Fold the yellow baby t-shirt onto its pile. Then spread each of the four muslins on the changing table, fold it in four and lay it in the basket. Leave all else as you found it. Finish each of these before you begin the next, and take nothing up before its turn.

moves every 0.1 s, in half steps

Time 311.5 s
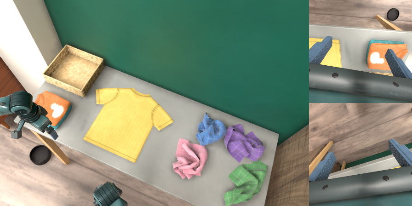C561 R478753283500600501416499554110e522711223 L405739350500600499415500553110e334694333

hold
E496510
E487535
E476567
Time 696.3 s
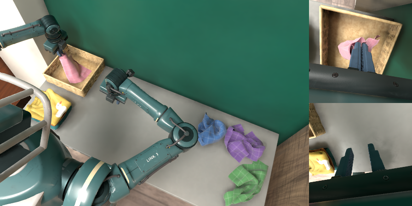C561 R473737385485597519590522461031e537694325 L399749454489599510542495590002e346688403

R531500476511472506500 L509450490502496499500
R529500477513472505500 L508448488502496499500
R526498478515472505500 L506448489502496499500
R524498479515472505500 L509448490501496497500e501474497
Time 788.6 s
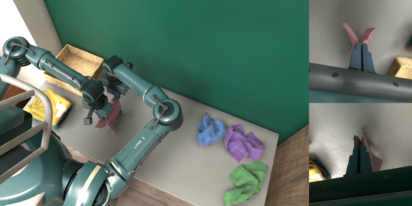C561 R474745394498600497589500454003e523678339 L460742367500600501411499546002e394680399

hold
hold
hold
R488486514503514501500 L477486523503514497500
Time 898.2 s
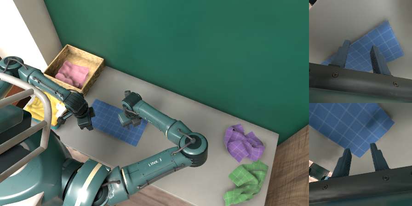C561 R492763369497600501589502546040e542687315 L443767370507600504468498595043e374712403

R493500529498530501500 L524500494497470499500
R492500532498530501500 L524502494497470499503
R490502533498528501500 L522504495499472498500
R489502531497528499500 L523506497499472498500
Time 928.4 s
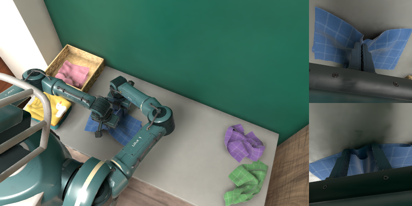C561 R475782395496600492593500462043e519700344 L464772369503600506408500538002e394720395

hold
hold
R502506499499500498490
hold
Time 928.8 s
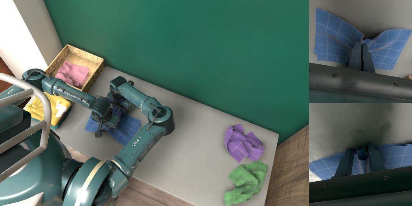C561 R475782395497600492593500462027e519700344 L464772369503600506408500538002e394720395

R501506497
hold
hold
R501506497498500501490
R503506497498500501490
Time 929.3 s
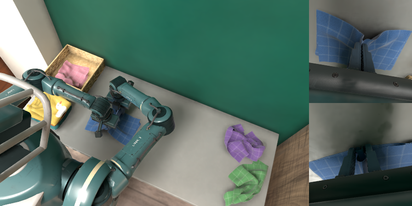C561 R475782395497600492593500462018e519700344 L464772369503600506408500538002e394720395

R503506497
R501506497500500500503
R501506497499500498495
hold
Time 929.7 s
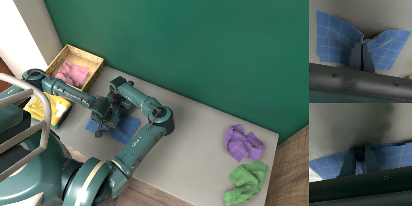C561 R475782394497600492593500462017e519699344 L464772369503600506408500538002e394720395

hold
hold
R501506497498500501495
hold
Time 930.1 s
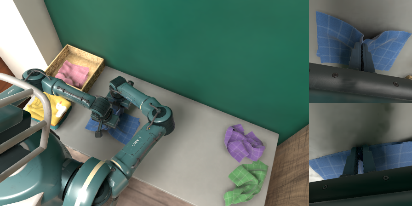C561 R475782394497600492593500462011e519700344 L464772369503600506408500538002e394720395

hold
hold
hold
R501506497500500500490
hold
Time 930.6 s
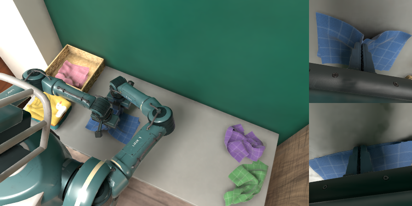C561 R475782394497600492593500462003e519700344 L464772369503600506408500538002e394720395

hold
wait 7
R501492497 L501496497e503490503
R500478500 L501490497
R500466504502500499500 L501484497
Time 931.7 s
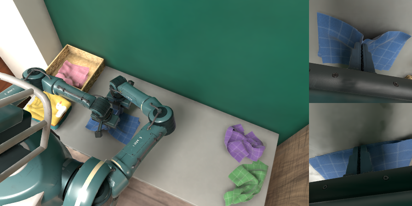C561 R475780394497600492593500462003e520698344 L464771369503600506408500538002e394719395

R500464504 L499482498
R500464504 L499482498
R499464503 L499480498
R499464503 L499478498
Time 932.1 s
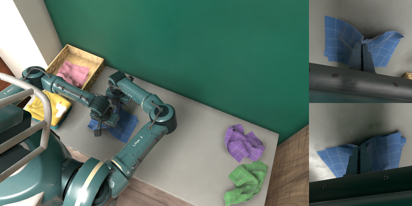C561 R475773395497600493593500463003e521694343 L464767368503600506408500538002e395717396

R500462504502502499500 L500478500
R500462504 L500474500
R498462505 L498472501
R498460505 L496468502
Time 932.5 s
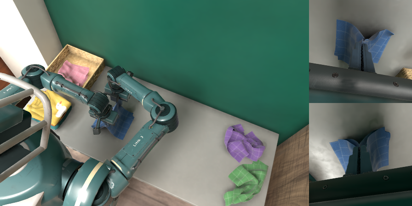C561 R474764396497600494592500462003e521690343 L464761368503600506408500538002e395715397

R498458505502502499500 L493466505501502502500
R497458503 L493462505
R495458504500504500500 L493460505500502500500e498466510
R494456507500504500500 L490456507500504500500e495450513
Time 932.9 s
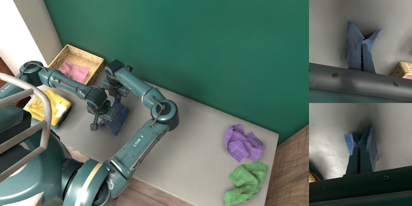C561 R474755397497600495592500460003e521685343 L462753369503600507408500539002e395709398

R494456507499504498500 L488454507e492454512
R494454507499504498500 L488452507498504501500e491452510
R494458507502504499500 L490454507498504501500e489446511
R497472503e497482499 L493472505e495464509
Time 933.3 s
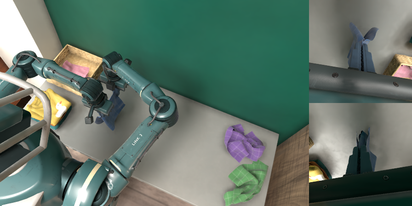C561 R472745398498600495591500458003e520680343 L460743371503600506409500542002e393698401

hold
L501498502
hold
hold
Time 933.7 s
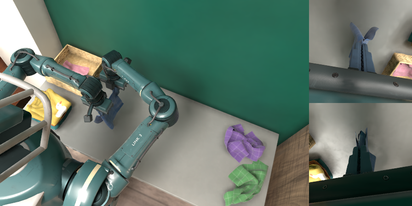C561 R472744398498600495591500457003e520679343 L460741371503600506409500542002e392697401

hold
hold
hold
hold
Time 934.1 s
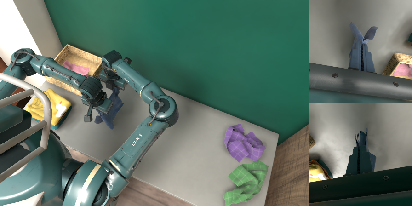C561 R472744398498600495591500458003e520679343 L460742371503600506409500542002e392697401

hold
hold
hold
hold
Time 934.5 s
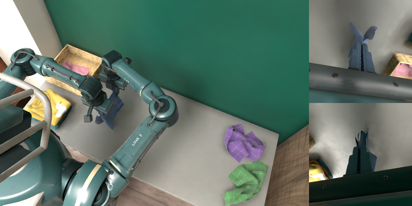C561 R472744398498600495591500458003e520679343 L460742371503600506409500542002e392697401

hold
hold
hold
hold
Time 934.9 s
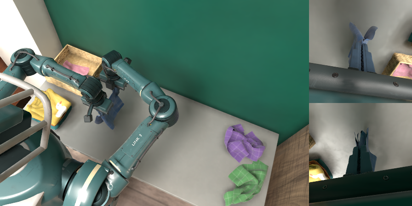C561 R472744398498600495591500458003e520679343 L460742371503600506409500542002e392697401

hold
R497498503500502500500 L496498502502504499500
R489488509503516501500 L477486518502516499500
R480476515503528503500 L457476536504528498500
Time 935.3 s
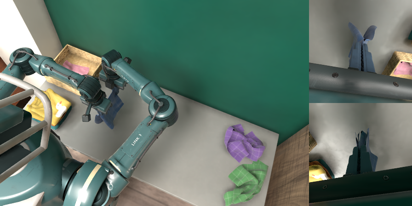C561 R471743399497600496588501453003e519679343 L458740373503600507412500547002e390696402

R476470519506534504500 L446472542504532498500
R474470522506534504500 L446470542504534500500
R474472522506534504500 L450472545504534500500
R474474522506534504500 L450474547504532500500
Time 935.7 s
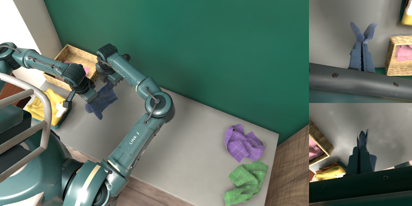C561 R466737403494600501574505433003e516676345 L446734382506599509426499568002e375694405

R473474524506532504500 L450476547507532501500
R473476524506532504500 L452478546507532501500
R473482524507532506500 L455480547507530501500
R473484524507530506500 L456482549507530501500
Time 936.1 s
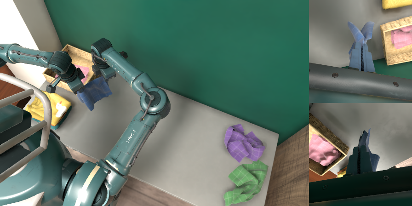C561 R460732409492599507555511417003e512673347 L436729392508599511444495583002e361692406

R472486525507530506500 L458486548508530503500
R472490525507530506500 L458490548510528502500
R470494528507530506500 L457494553510530502500e443492489
R467496529507528506500 L456496556510530502500
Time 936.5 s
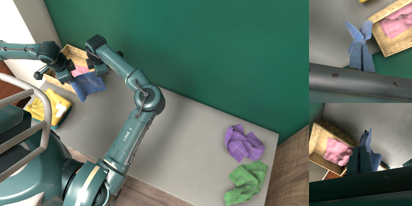C561 R454729414490598514534517408003e508672349 L426727403510598515464489593002e349691404

R463496531507530506500 L454496556510530504500
R459498531507532506500 L453498559509532507500
R457498531508532508500 L452498562509534507500
R456498534508532508500 L453498563511534506500
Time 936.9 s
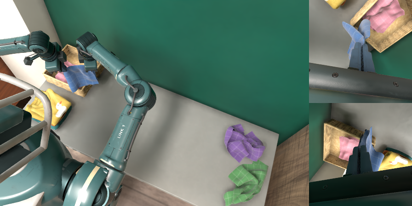C561 R445729421489597521511522403003e500672353 L416726416511598519488482598002e338691401

R457498536508532508500 L455496563512532508500
R457498536510530509500 L456496564513532510500
R458498535510528509500 L460498565513530510500
R460498534510528509500 L464498563512528508500
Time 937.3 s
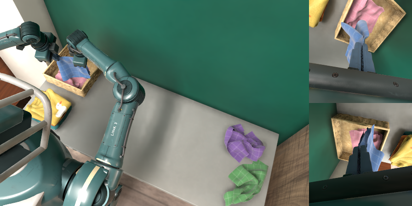C561 R436728429489595530487528405003e491672356 L406726430510596525513474596002e331692398

R463498535510526509500 L468498563514526507500
R467498534510522509500 L472498562514522507500
R473498533511518506500 L479500559514518507500
R480498535513514505500 L485500556514514507500
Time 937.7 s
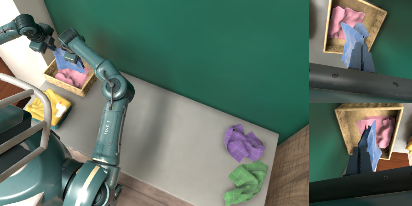C561 R428728436490592538469534411003e483673358 L400725443510594532530466589002e329692396

R489498531515510505500 L493500551515510505500e503494501
R495500530516506502500 L502500547515506505500
R503504533518504501500 L511502545517502504500
R510512539519502498500e496502500 L515510546520500500500
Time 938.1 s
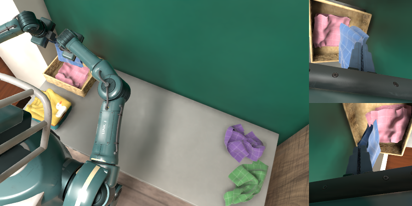C561 R427728443490586549463543417003e480674358 L400726454508590542536458583002e331692397

R516520543523502497500 L516520548524498501500
R516526548525502498500 L516526548526498500500
R516532548523502499500 L517530545526500500500
R518534547523502497500 L518532542525500498500
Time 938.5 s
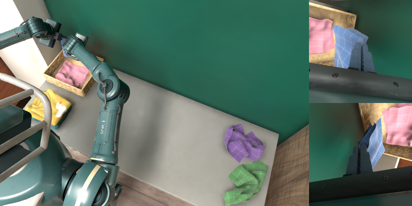C561 R431734453492577563463557426003e479678359 L404731464508581558536444575002e334695399

R517534541523502497500e495536509 L516536539522500495500
R515536535521500498500e503548507 L515538535518500492500
R511540532519500498500e512576503 L513542531518502492500
R510542528519502498500e510588502 L512542528517502493500e498518496
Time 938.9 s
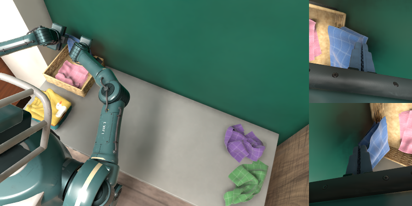C561 R434742461494567574464568436003e479689361 L407739472511571569533432565002e335700399

R510528518e504558500 L507526517e502512499
L502506506
hold
hold
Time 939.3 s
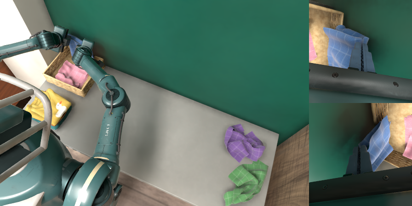C561 R435745464495563577463571440003e480697361 L408743474513568572532429562002e336702399

hold
hold
hold
hold
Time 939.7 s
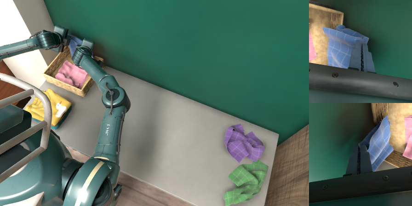C561 R435745464495563577463571440003e480696361 L408743474513568572532429562002e336702399

hold
hold
hold
hold
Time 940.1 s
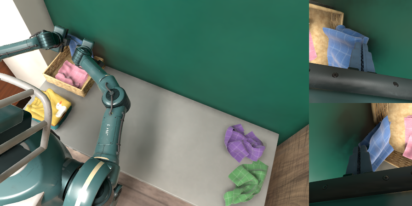C561 R435745464495563577463571440003e480696361 L408743474513569572532429562002e336702399

R500502500 L500504500
R497514499e499518498 L500514500
R497526499e500532496 L499526498
R500528500e496530500 L498528496
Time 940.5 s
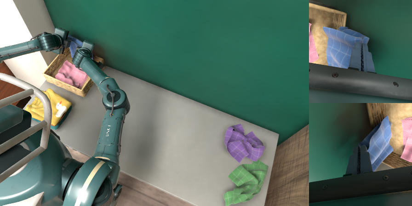C561 R435749463495563577463571440003e479700360 L408746474513569572532429562002e336703399

R499524498498500501500e498524496 L498522494498500501500
R497516493494498502500e503516497 L495514489494500502500
R494512485492498501500e504514498 L493508483493500503500
R492508477492500501500e509502501 L490504476490500502500
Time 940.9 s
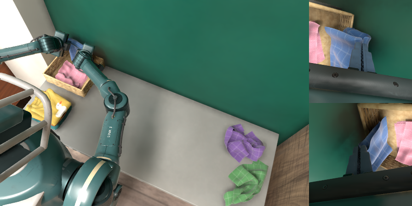C561 R434752461494567574463568436003e480704360 L407749471512572569533432565002e335704398

R488508472489500500500e508498499 L488504471489500500500
R487508469487500501500 L486504467487500501500
R487508469486500502500 L486506467486500502500
R490510472485500500500 L487506471486502502500
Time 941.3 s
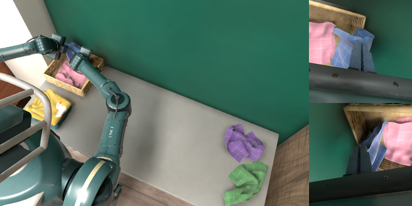C561 R431754455493573568463561430003e481704360 L404750464511578561534439572002e331703397

R488512472484500498500 L488508471485502500500
R488512472484500498500 L487512469485500500500
R488514472482500499500 L487514471483500501500
R489516474482500499500 L488514471483502501500
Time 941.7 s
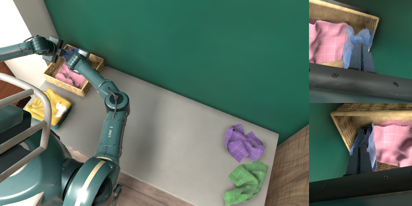C561 R429757449494581558464552423003e480703360 L401753458511585552535448578002e329702395

R489518474482500499500 L488516471481502502500
R489518474480498500500 L487520471481500502500
R491518473481498502500 L488520472482500503500
R489520474481500502500 L488522471480500504500
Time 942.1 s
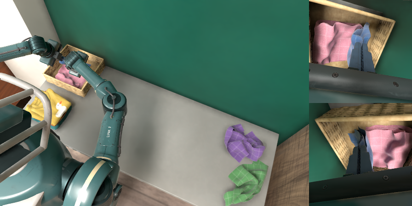C561 R427761443494589546464541416003e478704360 L398757451510591540536460584002e327702394

R490522476479500502500 L488524472480500504500
R491522480480498504500 L489524474483500505500
R494520481482498503500 L490524476483500505500
R493518483484500503500 L491524478483500505500
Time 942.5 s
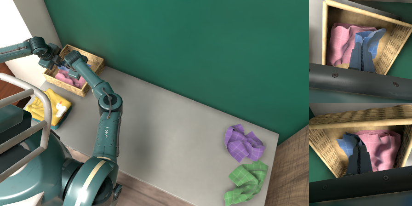C561 R425766439491594533464528411003e474706360 L396762446507596527537473589002e327703394

R494518485486500502500 L492524482484500504500
R495518487487498501500 L495524483486500504500
R495516489487498501500 L495522483488500503500
R495516489487500501500 L494520485490500502500
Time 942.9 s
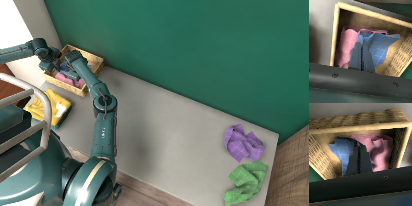C561 R423769436490597523465518408003e469707360 L394767442505598517537482591002e328704395

R496514491490500502500 L493520490490500502500
R498508496 L498514494
R502502499498500501500
hold
